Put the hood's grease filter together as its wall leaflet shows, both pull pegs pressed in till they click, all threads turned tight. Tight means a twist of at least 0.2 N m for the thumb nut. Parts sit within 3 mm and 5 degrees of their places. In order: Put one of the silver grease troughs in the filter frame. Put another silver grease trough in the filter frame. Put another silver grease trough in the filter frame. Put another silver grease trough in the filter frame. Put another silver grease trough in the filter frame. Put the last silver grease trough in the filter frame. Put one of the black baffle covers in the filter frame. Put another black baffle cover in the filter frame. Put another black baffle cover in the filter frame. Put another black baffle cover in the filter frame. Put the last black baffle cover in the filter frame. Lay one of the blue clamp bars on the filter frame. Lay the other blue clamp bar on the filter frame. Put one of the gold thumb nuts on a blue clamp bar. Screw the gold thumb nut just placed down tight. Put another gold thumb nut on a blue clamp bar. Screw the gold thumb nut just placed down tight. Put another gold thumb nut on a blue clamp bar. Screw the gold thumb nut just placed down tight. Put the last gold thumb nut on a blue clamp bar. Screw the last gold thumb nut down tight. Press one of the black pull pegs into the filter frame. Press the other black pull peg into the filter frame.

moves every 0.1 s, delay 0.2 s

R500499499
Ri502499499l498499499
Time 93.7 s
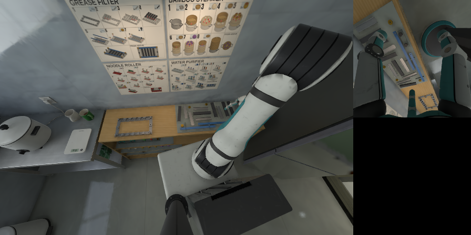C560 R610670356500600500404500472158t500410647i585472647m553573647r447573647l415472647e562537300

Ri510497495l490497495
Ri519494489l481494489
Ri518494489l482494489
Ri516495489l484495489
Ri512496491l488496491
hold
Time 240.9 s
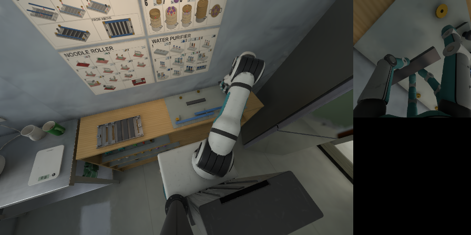C560 R603686423500600500404500472029t500478647i593470643m513519646r488519646l408470644e566571341

R436499474r503490496l502501501
R436500473
R436500472
R436500472m498491497
R437500471
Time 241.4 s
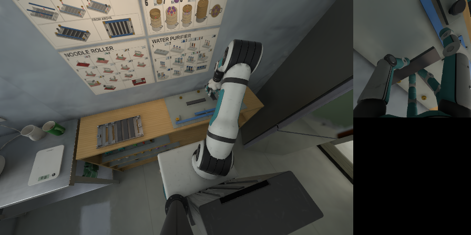C560 R569687410501600500404501472029t500477647i589471645m513519646r487518647l411471645e550556334

R437500471
R437500471
R438500472
R438500471
R438500471
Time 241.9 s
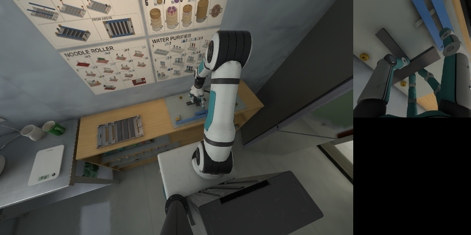C560 R535687395501600500404501472029t500477647i589471645m513518646r487518647l411471645e535548327

R437500472
R437500472
R438500472m498491496r502490496
R438500472
R438501472
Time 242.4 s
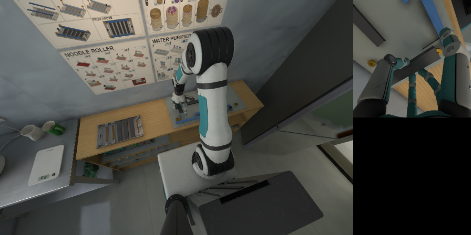C560 R501687381501600500404501472029t500477647i589471645m513518646r487518647l411471645e519545320

R437501472
R437500472
R438500472
R438500472
R437500472
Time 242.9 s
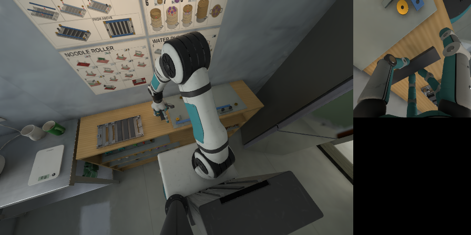C560 R467688366501600500404501472029t500477647i589471645m513518646r487518647l411471645e504547314

R437500472t500512494m499491496r502490496
R438500472
R437500473
R437500472
R438500472
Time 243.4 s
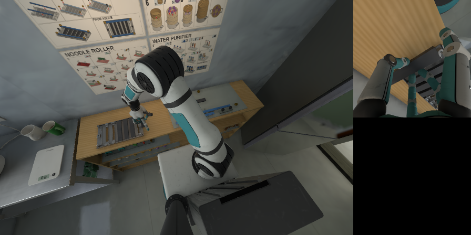C560 R433689351501600500404501472029t500477647i589471645m513518646r487518647l411471645e487554308

R438500472
R439500472
R445499474
R454499478
R468499485
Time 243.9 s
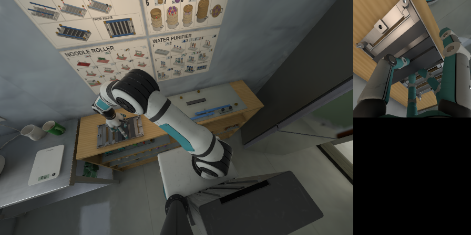C560 R402690339501600500404501472029t500477647i589471645m513518646r487518647l411471645e474564303

R480499490
R491499496m500491497r501490496
R498499498
hold
hold
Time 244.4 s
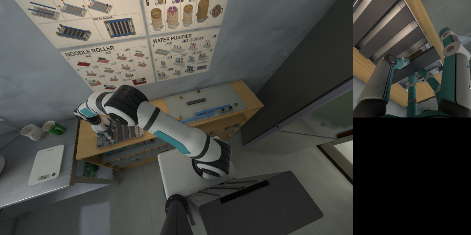C560 R386690332501600500404501472029t500477647i589471645m513518646r487518647l411471645e467573300

hold
hold
R502498500
R503498500
hold
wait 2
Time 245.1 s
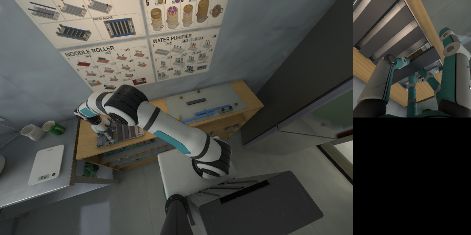C560 R386690332500600500404500472029t500477647i589471645m513518646r487518647l411471645e467572300

R500504499501500497500
R499510498501500494500
R498516497501499492500
R498517497501499492500
R500514498
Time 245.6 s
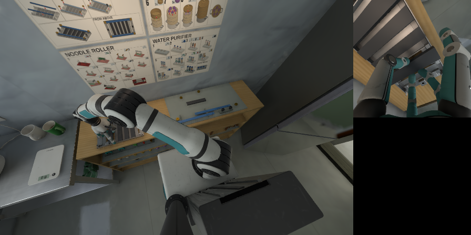C560 R386694331508600501404508471029t500477647i589471645m513518646r487518647l411471645e463579300

R501509499
R501505500499500500500t500513494r500490497
R501503500497500499500
R503501501498503499500
R504499501499505500500
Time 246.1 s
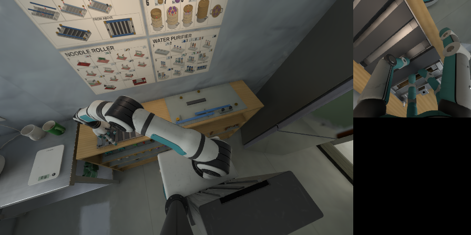C560 R385699331513599499405512471029t500477647i589471645m513518646r487518647l411471645e461586300

R504499501498503503500
R502499502497501506500
R499500503498500502500
R496501502501499497500
R497503500504498497500
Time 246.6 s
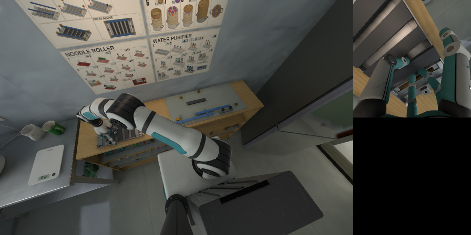C560 R385700332509600495404507475029t500477647i589471645m514517646r487518647l411471645e461585302

R500504499505499499500
R504501501503498500500
R506500502501497500500
R506501502500498504500
R504502500500499507500
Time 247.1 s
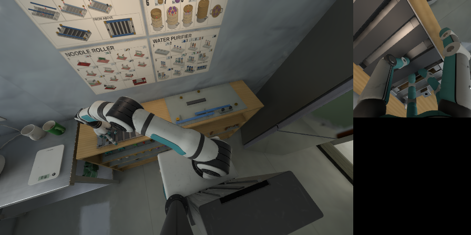C560 R386701332512599501405512472029t500477647i589471645m514517646r487517647l411471645e461586301

R504502499500500506500
R502502498500501502500t500510495m499494497r501494497
R501502498t500503498m500498499r500498499l501500500
Rt500499500m501500500r500501500
Rm501501500
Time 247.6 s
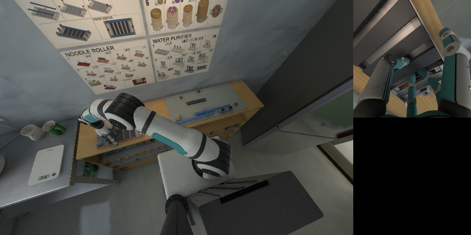C560 R386702332505600503404506472030t500476647i589471645m514518646r487518647l409471644e462582300

Rr499501500
Rt500500499m501501500
Rt500497500i502499499m502503500r497502500l501500501
Rt500497500m503503500
Rm502501500l501500501
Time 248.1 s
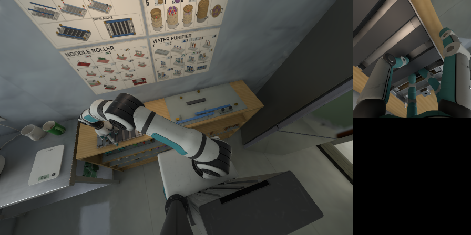C560 R386702332505600503404506472034t500474647i590471644m515520646r486520647l408470644e462582300

R502500499m501500500
Rt500499500m499499500
R502496499l502501501
R502490499499500501500
R504479500499500503500
R508470502499499504500t500501500i510497495m500501500r500501499l490497494
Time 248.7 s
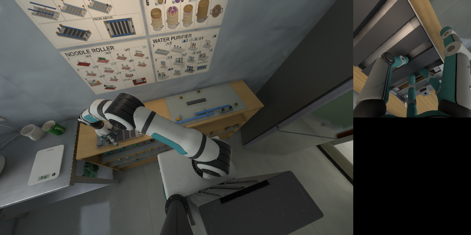C560 R386700331505600502404505472038t500472647i591470644m516521646r484521647l409470644e463580300

R521471506499495503500i515495491l487496492
R536478511499490502500l483494488
R550486516499487501500i512496491l488496491
R558491519499485500500i508497493l491497493
R562494520500484500500i506498495l495498496
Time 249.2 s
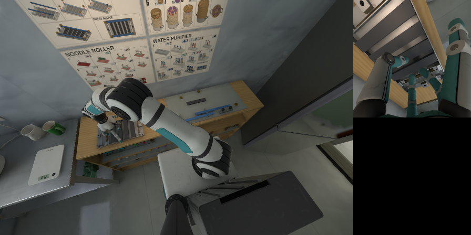C560 R400688336499600500408500460038t500473647i606465635m516521646r484522646l393465634e474563301

R562495520500484500500i503499497l497499497
R561495519500484499500
R557495518500485499500l499500499
R545496514500488499500i503499497
R530497509501492499500i504499496
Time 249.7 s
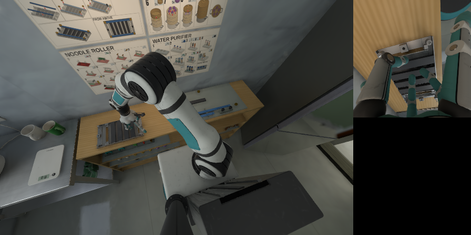C560 R432686346499600500424499435038t500473647i610464632m516521646r484522646l390464632e490550305

R515498504501496499500l497499497
hold
hold
hold
R509499504500505500500
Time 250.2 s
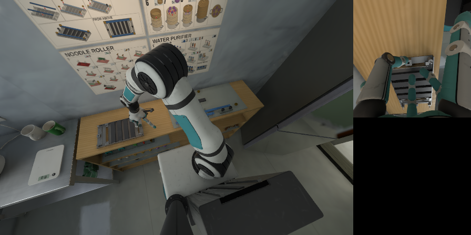C560 R440686349500600500429500429038t500473647i611464631m516521646r484522646l389464631e494548306

R520499510500511500500
R535499519500519500500
R546499526500525500500
R555500530500530500500
R558499532500532500500
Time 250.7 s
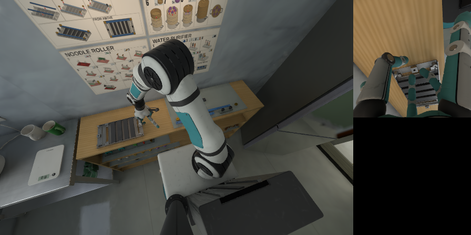C560 R453686356500600500414500450038t500473647i611464631m516521646r484522646l389464631e501546309

R559499533500533500500
R559500532500533500500
R559500532501533499500
R559500533501533499500
R559499533500532499500
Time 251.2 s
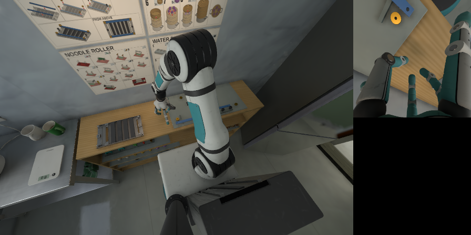C560 R481686372499600499400499503038t500473647i611464631m516521646r484522646l389464631e512544315

R559500533500532499500
R559500533500533499500
R559500533501533499500
R559499534501533499500
R558500533500532499500
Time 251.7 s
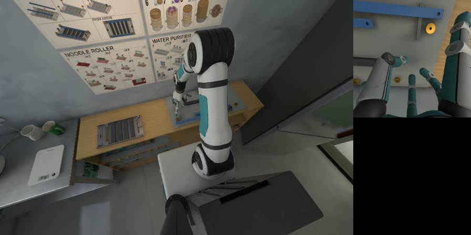C560 R512686389499600500420500560038t500473647i611464631m516521646r484522646l389464631e525546323

R556500531500531500500
R551500528501528500500
R539499521501521499500
R525499513500514499500
R512499506500507499500
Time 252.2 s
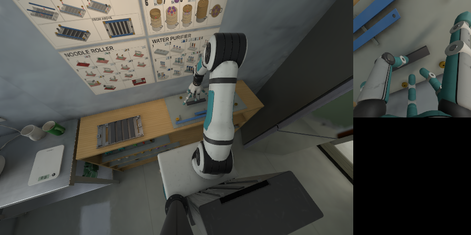C560 R543687406499600500467500594038t500473647i611464631m516521646r484522646l389464631e540553333

hold
hold
hold
hold
hold
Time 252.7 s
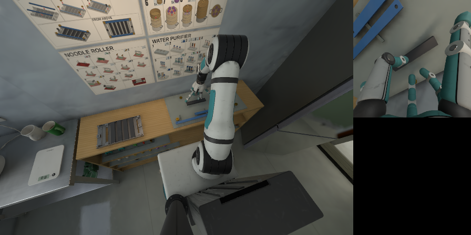C560 R546687408500600500473500596038t500473647i611464631m516521646r484522646l389464631e541554334

R499500499
hold
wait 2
R500506499
R501515500
R501524500
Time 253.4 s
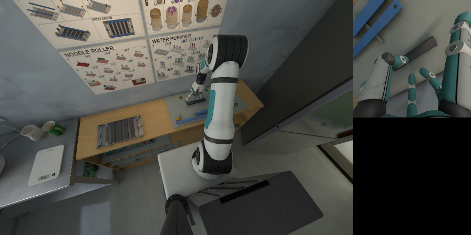C560 R546687408500600500473500596038t500473647i611464631m516521646r484522646l389464631e541554334

R501528500
R501525499
R501519499
R501513499
R500508500
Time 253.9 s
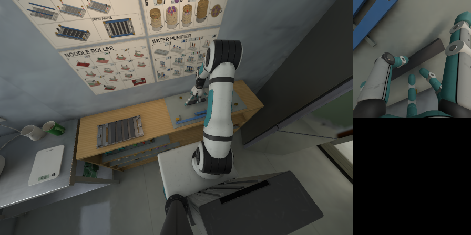C560 R546700408500600499473501596038t500473647i611464631m516521646r484522646l389464631e542562340

hold
hold
Rt500502500i502499498m499500500r501499500
Rt500505500m497497501r503497501
Rt500505500
Rt500506500m497496500r503496500
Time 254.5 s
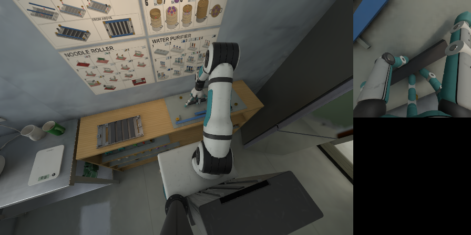C560 R546703408500600500473500596036t500474647i611464631m515521646r485521647l389464631e542563342

Rt500500499m499499499r504495499
Rt500505498i501500499m497496498r503496498l499500499
Rt500509495i498501502m496493496r505494496l501501501
Rt500513494i495502505m495491496r506492495l505502504
Ri493502506l506502505
R500497499i492502506r504491496l506502504
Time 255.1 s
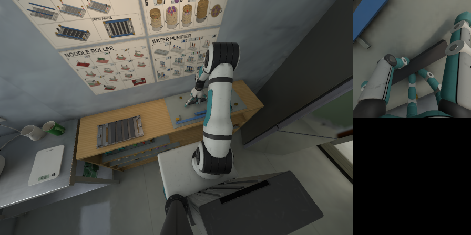C560 R546703408500600500473500596030t500477647i610464632m513519646r487519647l391465633e542563341

R500492499i494502505l503501502
R501483499i496502503l501500501
R500476499i495502503l499499499
R495470497501499500500i497501502m497491496r503491496l498499499
R487469493500497500500i496501502
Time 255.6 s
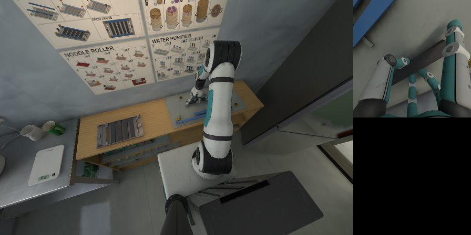C560 R546697408500600500473500596029t500477647i600468640m512518646r488518646l402468641e542560338

R475474488500493500500i496501502
R463483483500490500500
R450492477500487500500i496501502
R442498473500485501500i496501502l501500500
R439500472500484501500
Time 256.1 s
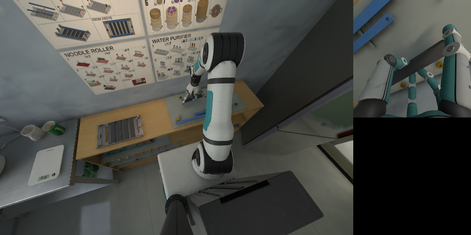C560 R530686401501600501459500591029t500477647i595469643m512518646r487518646l400467640e534550330

R439500472499484500500i496501502r502491496l502501501
R438500472499483500500m498491496l504502503
R438501471500483501500l505502503
R439501471500484501500
R440501471500484501500r502491496l501500500
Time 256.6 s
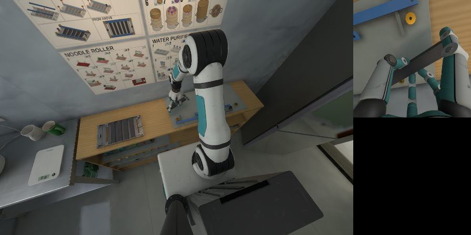C560 R496687387501600501434500575029t500477647i590471645m512518646r487518646l404469643e519547323

R439500472499483501500l501500500
R439500473499483501500m498491496l502501501
R439501472500484501500
R439501472500484501500l503501501
R439500472500484501500
